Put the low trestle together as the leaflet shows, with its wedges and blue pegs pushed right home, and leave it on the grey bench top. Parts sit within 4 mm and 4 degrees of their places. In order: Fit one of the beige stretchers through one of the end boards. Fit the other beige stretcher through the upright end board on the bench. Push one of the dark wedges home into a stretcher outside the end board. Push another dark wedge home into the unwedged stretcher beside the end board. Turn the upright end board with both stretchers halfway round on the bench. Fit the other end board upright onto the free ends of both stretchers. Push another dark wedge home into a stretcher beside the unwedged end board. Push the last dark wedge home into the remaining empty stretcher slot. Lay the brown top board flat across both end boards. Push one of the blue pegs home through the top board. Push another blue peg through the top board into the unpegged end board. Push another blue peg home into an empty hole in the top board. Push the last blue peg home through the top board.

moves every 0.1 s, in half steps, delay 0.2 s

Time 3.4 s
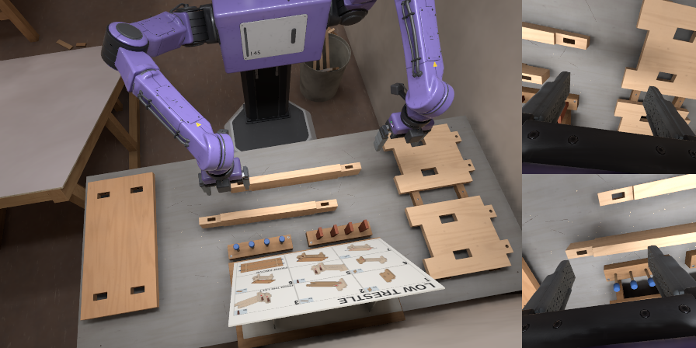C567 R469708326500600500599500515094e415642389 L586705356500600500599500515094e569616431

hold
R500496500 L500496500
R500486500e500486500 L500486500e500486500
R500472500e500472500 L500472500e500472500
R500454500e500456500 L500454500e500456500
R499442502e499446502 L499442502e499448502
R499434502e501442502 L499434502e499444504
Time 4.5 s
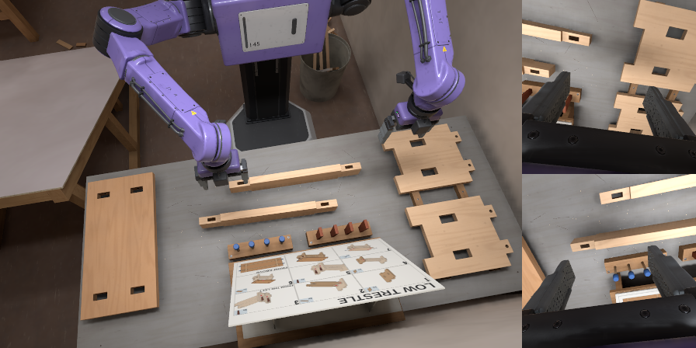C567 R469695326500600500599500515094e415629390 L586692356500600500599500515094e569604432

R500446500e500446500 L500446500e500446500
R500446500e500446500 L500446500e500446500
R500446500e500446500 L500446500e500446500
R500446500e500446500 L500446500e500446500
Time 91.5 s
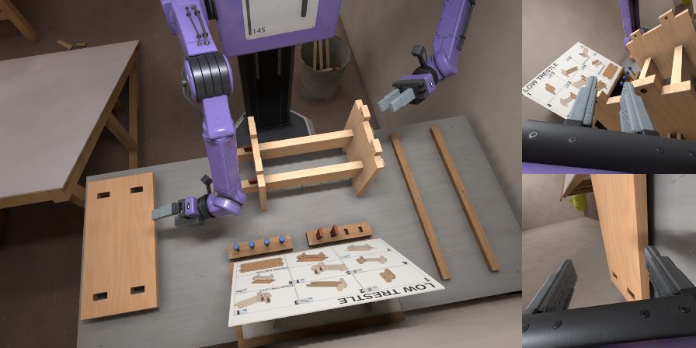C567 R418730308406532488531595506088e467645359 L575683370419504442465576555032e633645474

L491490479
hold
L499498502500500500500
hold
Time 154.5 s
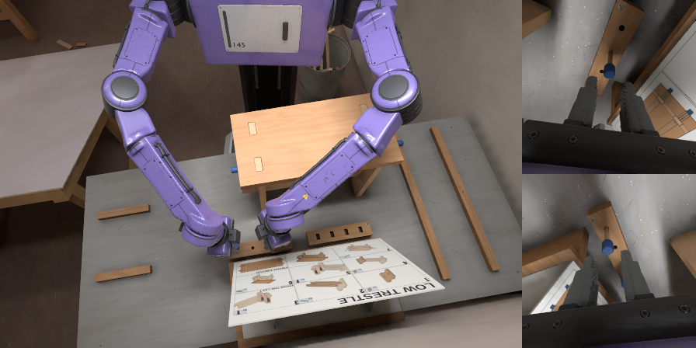C567 R473729290522598499504500600032e418647358 L494728294479597491536500407032e564642349

hold
R500514500 L500514500
R500528500 L499528502
R500540500 L499542502
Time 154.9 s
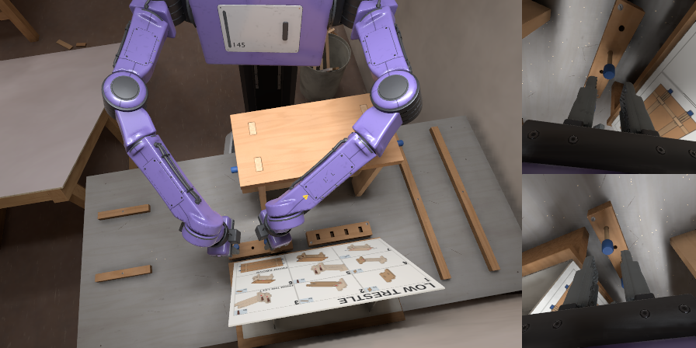C567 R472729290522597499504500600032e418647358 L494728294479597491536500407032e564642349

R501542498498502499500 L498544499
R500536500 L498538499501500498500
R502528501 L500530500
R500518500 L499518502
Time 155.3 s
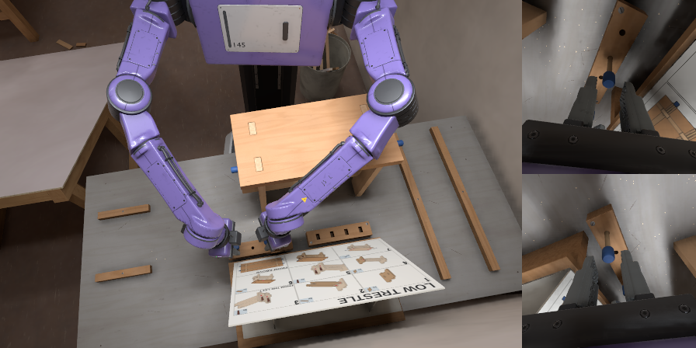C567 R473735290522597499505500600032e420651358 L494735294479597492536500407032e562646349

hold
R500504500 L500504500
hold
R500500500500500500468 L500500500500500500468
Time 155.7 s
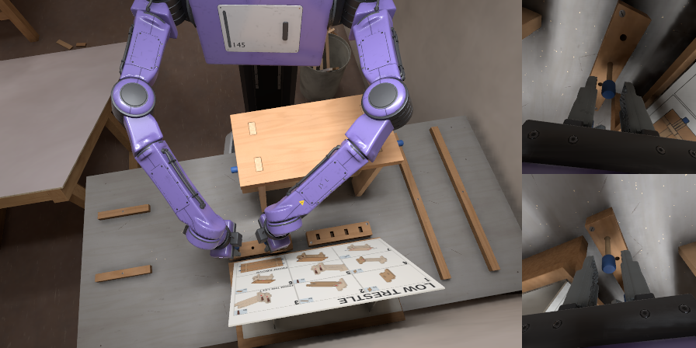C567 R473738290522597498505500600032e420652358 L494738294479598492536500407032e561647349

hold
hold
hold
hold
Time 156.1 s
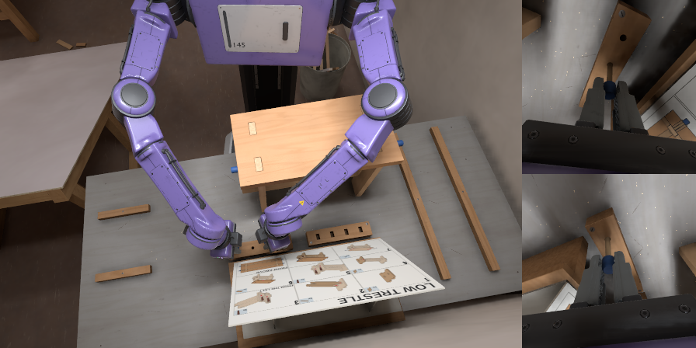C567 R473738290522597499505500600016e421652358 L494738294479598492536500407016e561647349

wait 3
R500496500 L500496500
R500476500e489492501 L500476500e510492501
R499452502 L502452501
R497432503501500496500 L508432502501500502500
R495426509502498492500 L521426508502502507500
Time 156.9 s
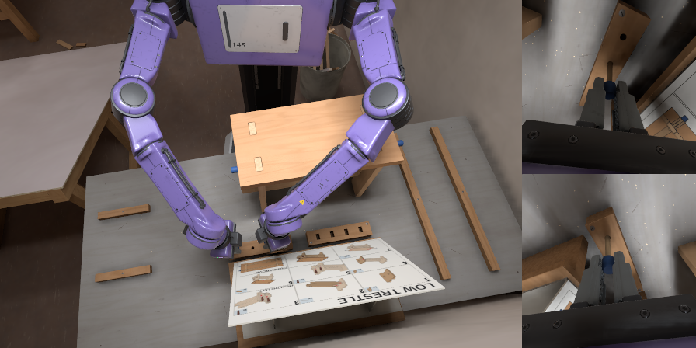C567 R473735290522597499505500600016e419651358 L494735294479598492536500407016e562646349

R488434520504498485500 L544432514504502514500
R483444531507498475500 L571444520507502519500e603480525
R477456543510498465500 L599458524509502526500e630498541
R473464551512498458500 L620470525510504532500e641516554
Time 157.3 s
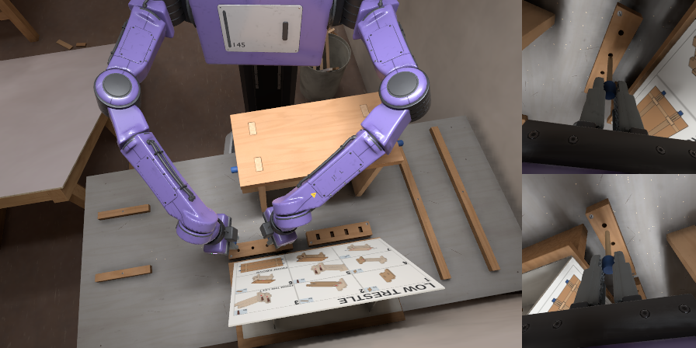C567 R471724293529596500505499600016e411645360 L500724295474596493535503407016e573640351

R469470560511496453500 L632478527507502533500e643526569
R467472559511496453500 L628482524505502533500e625528573
R475480543508498465500 L595488516504500524500
R485488523
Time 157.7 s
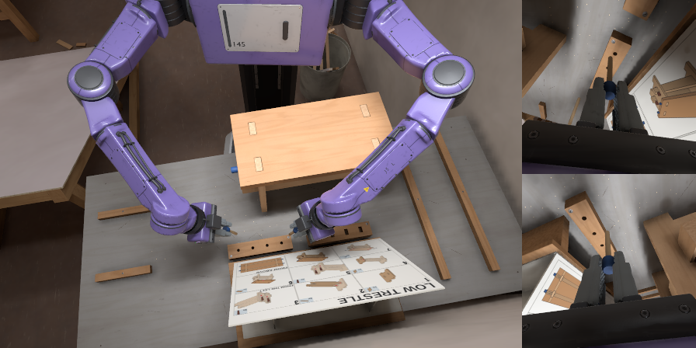C567 R466718302552586506502492600016e395647367 L520719299457590498533513407016e596642361

hold
hold
hold
hold
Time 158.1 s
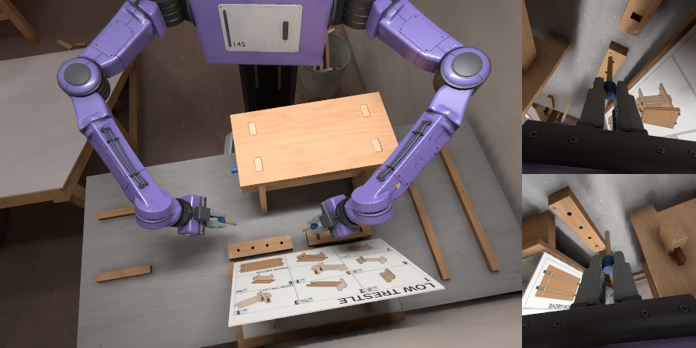C567 R465717304559581508501490600016e391649370 L526718300452588499532516407016e601644364

hold
hold
R501502502
hold
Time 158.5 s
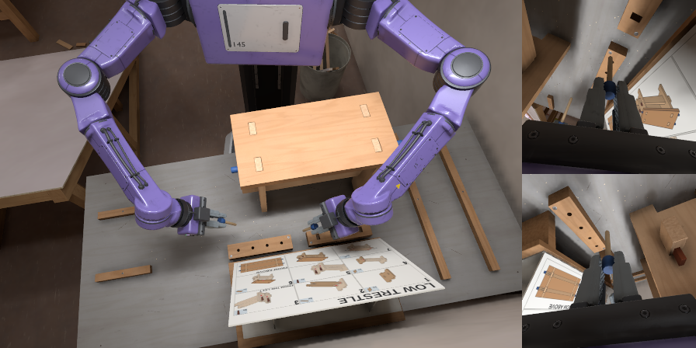C567 R465717305559581507501490600016e391649370 L526718300452588499532516407016e601644364

hold
hold
R489490524504500485500 L545494511501500511500
R477478543507498469500 L588488519502500523500
R468470564509498455500 L625482529501498532500
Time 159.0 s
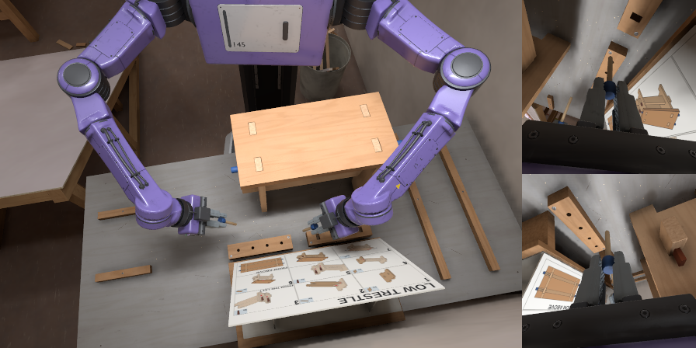C567 R465717305559580508501490600016e390649370 L527718300452588499532516407016e602644365

R465464571508498450500e430538572 L633478536498498535500
R464464575508500448500 L634476540498498535500
R464466575508500448500 L634478542497498534500
R466466576508500448500 L631478545497498534500
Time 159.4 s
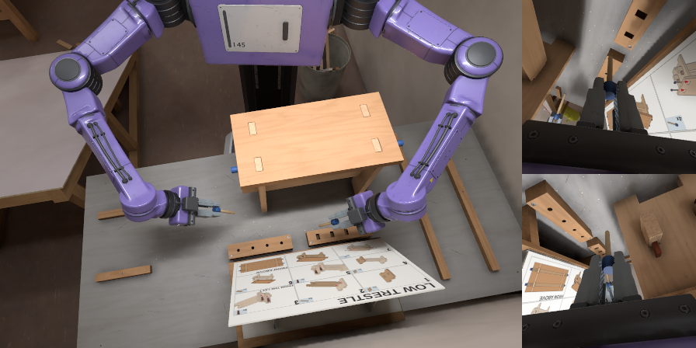C567 R460712315576564511498486599016e379654381 L546715305438578498530522407016e616647380

R468466578508498448500 L629478551497496534500
R471464581508500448500 L626476561495496534500
R472464584506500448500 L624476568494496536500
R472466584506500448500 L618476577494494536500
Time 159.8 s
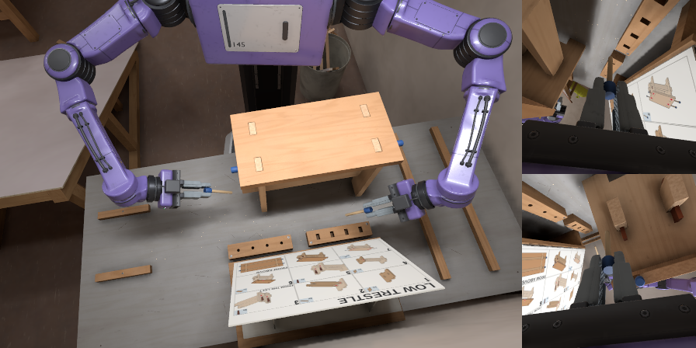C567 R455707327591540513494483598016e371658394 L568712312424565495527525407016e623648394

R472466584506500448500 L611478585494494538500
R474466584506500448500 L600478595491494539500
R476466585506502448500 L589476606491494541500
R481468582507502452500 L575476617490494543500
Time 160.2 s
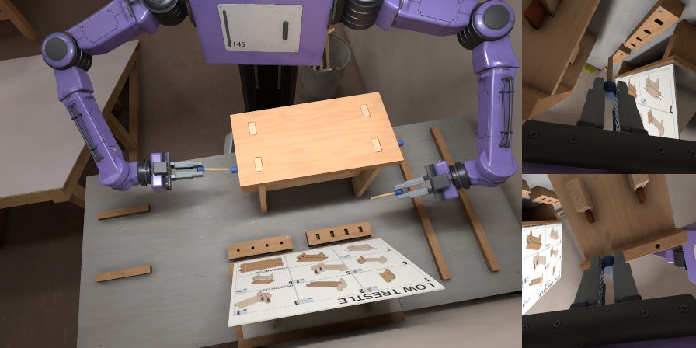C567 R450701341598512513489482598016e366659405 L587708325413548490525527407016e627647408

R488472573506502458500 L564474626491494545500
R499478556505502468500 L550474633491496547500e504486568
R511486541502500478500 L538472638491496547500e501484563
R516492523 L527472641488496549500e497482562
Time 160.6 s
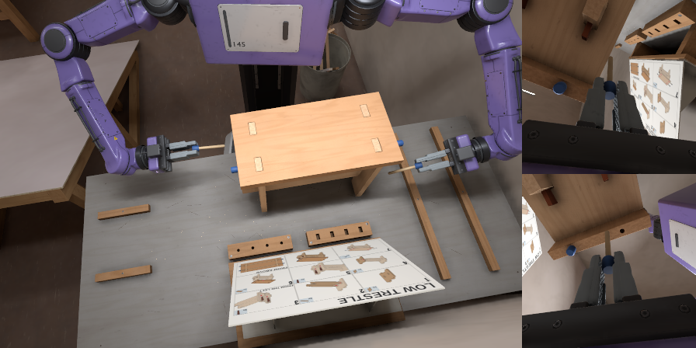C567 R447697353599488512486482597016e364659411 L599704341405528485523527406016e629646418

R517498513 L519470640488496549500e494484557
R511500505 L507472631489496545500e494488550
L495474615491496541500e493484540
R502500501 L480480586493498531500e495492532
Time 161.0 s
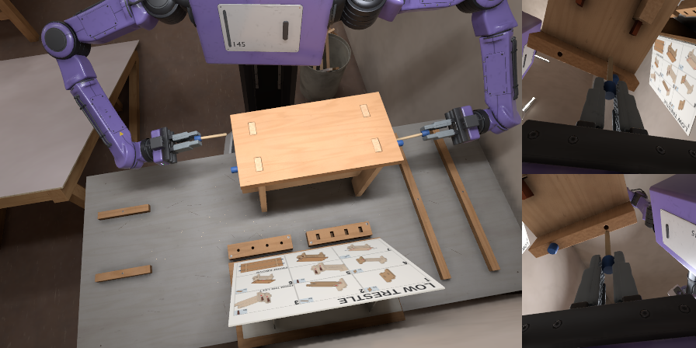C567 R450695358597478511485483597016e364659413 L605699367402497480518527405016e628642431

L474486557496500522500e495494524
L473492528499502512500e496494515
L478496511
hold
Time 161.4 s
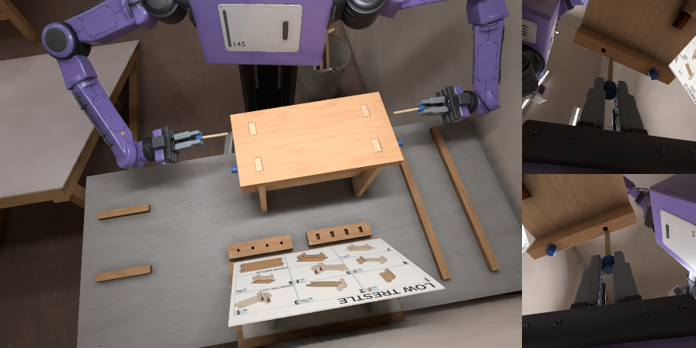C567 R450695358597478511485483597016e364659413 L603695380404480479516526405016e627641436

L492500500
hold
hold
L500500500
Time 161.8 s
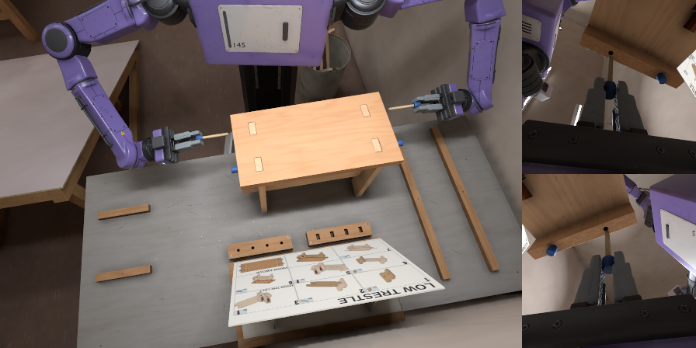C567 R450695358597479511485483597016e364660413 L601695381405478479515526405016e627640437

hold
R502500499 L498500499
R504500499 L494500500
R509500498 L490500499501498498500
R511500499 L487500501
R515500500 L485500500
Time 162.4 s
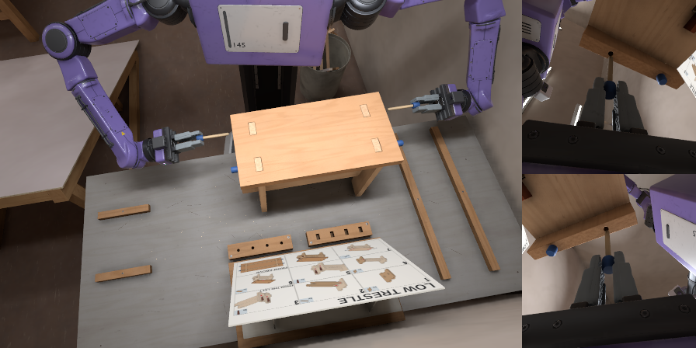C567 R451695358597478511485483597016e364660413 L600695381405478479515526405016e627640437

R516500502 L484500500
R520500504 L480500496
R520500504 L480500496
R518500503 L482500497
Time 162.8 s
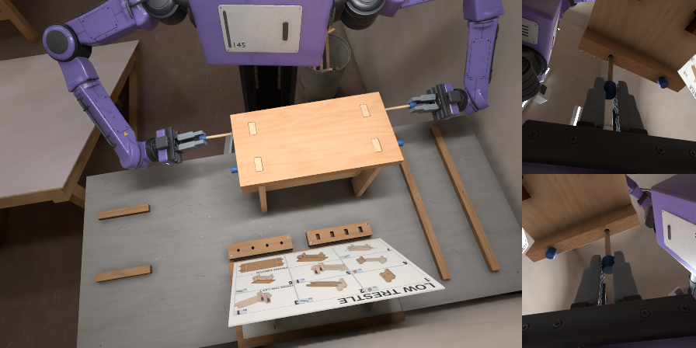C567 R454695358597478511485483597016e364660412 L597695381405479479516526405016e627640438

R514500502 L486500498
hold
L496500499
hold
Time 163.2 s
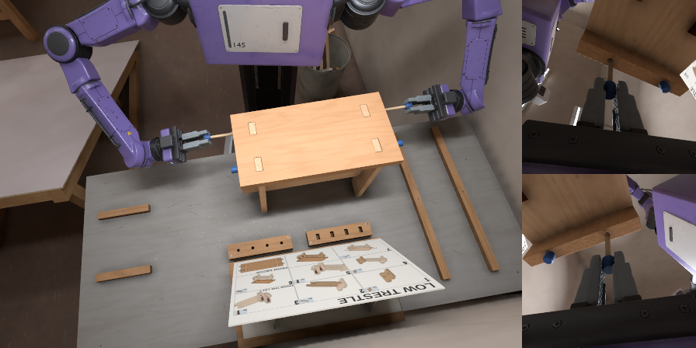C567 R456695359597478511485483597016e365661411 L595695381405479478516526405016e627639438

hold
R518500503 L480500496
R536500506 L462500494
R554500509 L446500491
R557500510 L443500490
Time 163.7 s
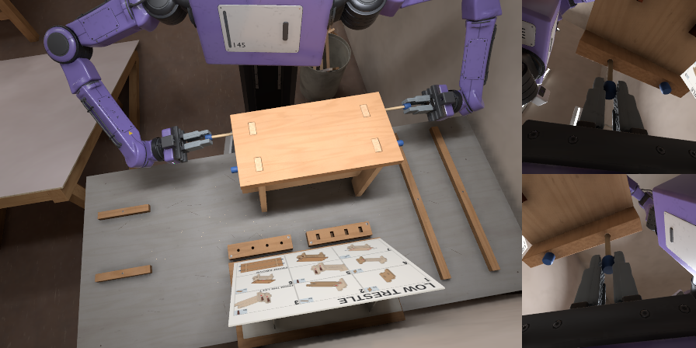C567 R459695359597478511485483597016e365661410 L592695380405479479516526405016e626639439

R556500509 L444500491
R547500509e509516490 L450500492
R538500506e508516494 L462500494
R526500505 L472500496
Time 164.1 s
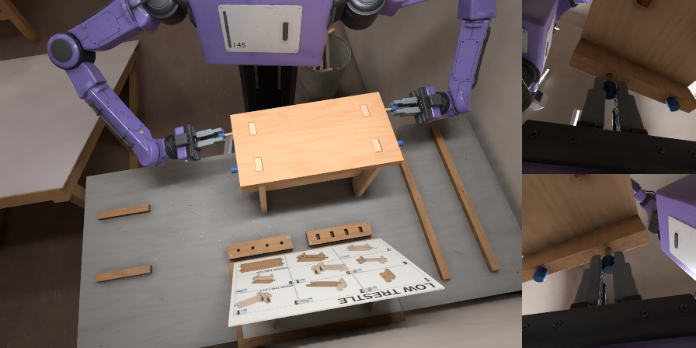C567 R468695360597478512485483597016e366664407 L583695379405479479516526405016e626639439

R516500502 L484500498
R510500503500500500516 L490500499500500500516
hold
hold
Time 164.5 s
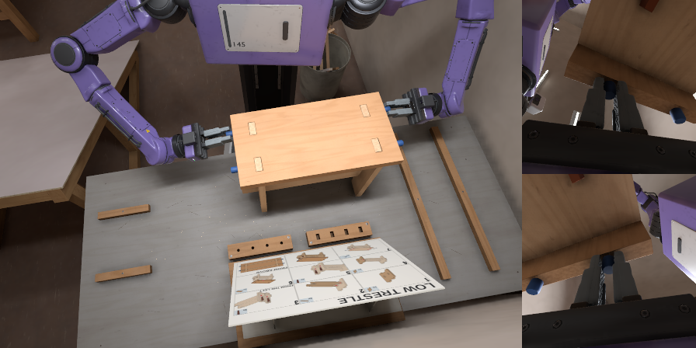C567 R471695361597479511485483597032e367665407 L579695378405479478516526405017e626639439

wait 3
R498500499 L502498501
R472496496 L527496506
R442494492 L557492512
R416488487 L582486517
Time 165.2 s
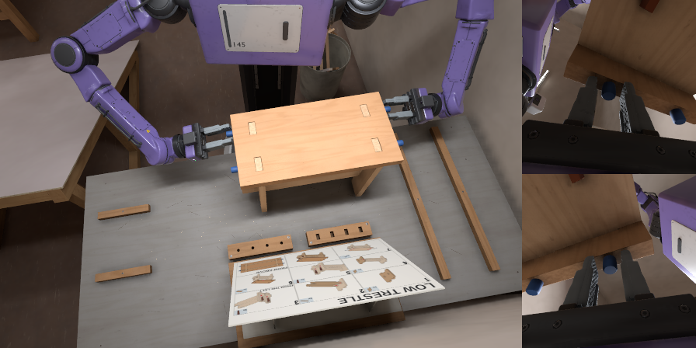C567 R471695361597478512484483597032e367665407 L579695378405479479515526405032e626639439

R410484487 L588482519e498496506
R422480490 L577480515e499496502
R440484491 L559484512
R466488497501500498500 L535490508
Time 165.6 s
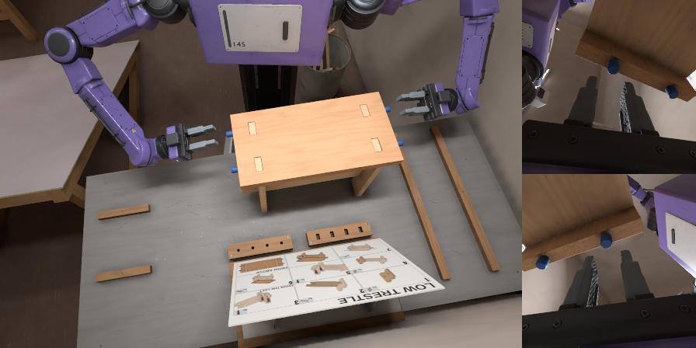C567 R457693359597479511485483597032e364660412 L593693381405479478516526405032e626638441

R484494498
hold
R498500499 L500498500
hold
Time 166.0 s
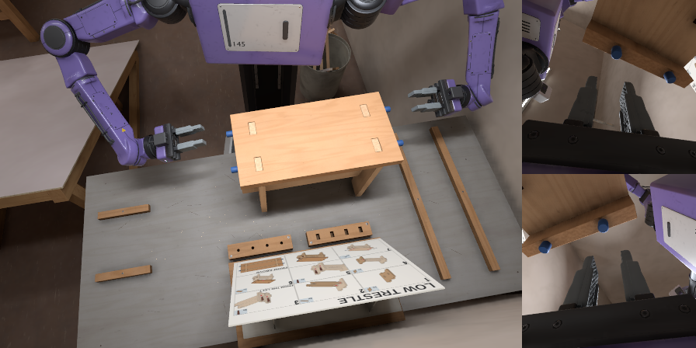C567 R453691359597478511485482597032e364658414 L598691382405479479516526405032e626638441

hold
L500500500
hold
hold
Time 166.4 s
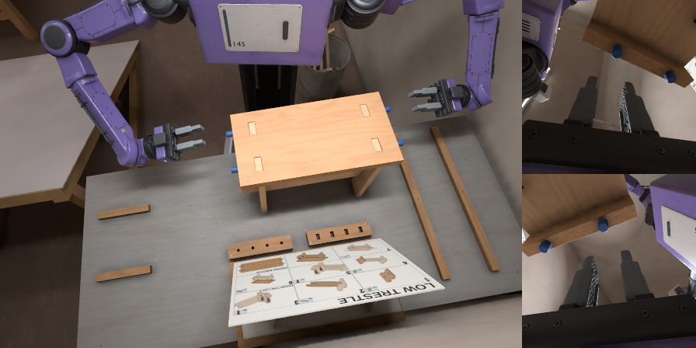C567 R452691358597478511485483597032e364658414 L598691382405479479516526405032e626638441

hold
hold
hold
hold
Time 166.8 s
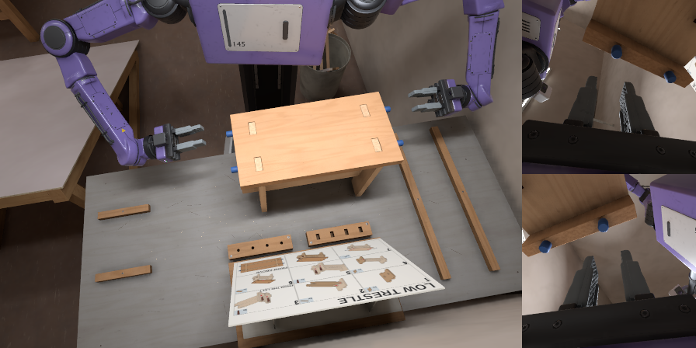C567 R452691358597478511485482597032e364658414 L598691382405479479516526405032e626638441

done
